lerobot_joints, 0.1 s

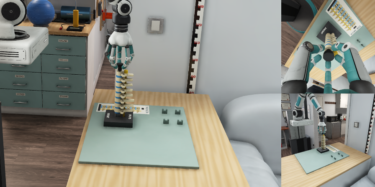R joints -24 25 118 0 37 37, 480 186 289, 0 0 -100, 97 -24 0, 41, tips 0 -28 147, 27 -9 147, 17 23 146, -17 23 147, -27 -9 146. Torso joints 891. Base. Camera 529 -1547 802, 3 94 -35, 100 -1 6
{"j1.pos": -23.7, "j2.pos": 24.8, "j3.pos": 118.4, "j4.pos": 0.4, "j5.pos": 36.7, "j6.pos": 37.2, "grip.pos": 26, "thumb_x.pos": 0.0, "thumb_y.pos": -28.0, "thumb_z.pos": 146.7, "index_x.pos": 27.0, "index_y.pos": -8.7, "index_z.pos": 146.8, "middle_x.pos": 16.7, "middle_y.pos": 22.9, "middle_z.pos": 146.5, "ring_x.pos": -16.7, "ring_y.pos": 23.2, "ring_z.pos": 146.8, "little_x.pos": -26.7, "little_y.pos": -8.9, "little_z.pos": 146.2, "t1.pos": 890.6, "forward.pos": 0.0, "left.pos": 0.0, "turn_left.pos": 0.0}

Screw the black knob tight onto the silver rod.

{"j1.pos": -23.7, "j2.pos": 24.9, "j3.pos": 118.2, "j4.pos": 0.4, "j5.pos": 36.9, "j6.pos": 11.3, "grip.pos": 26, "thumb_x.pos": 0.0, "thumb_y.pos": -28.3, "thumb_z.pos": 146.6, "index_x.pos": 27.6, "index_y.pos": -8.6, "index_z.pos": 146.7, "middle_x.pos": 16.9, "middle_y.pos": 22.9, "middle_z.pos": 146.3, "ring_x.pos": -17.1, "ring_y.pos": 23.6, "ring_z.pos": 146.7, "little_x.pos": -26.6, "little_y.pos": -8.9, "little_z.pos": 146.3, "t1.pos": 890.6, "forward.pos": 0.0, "left.pos": 0.0, "turn_left.pos": 0.0}
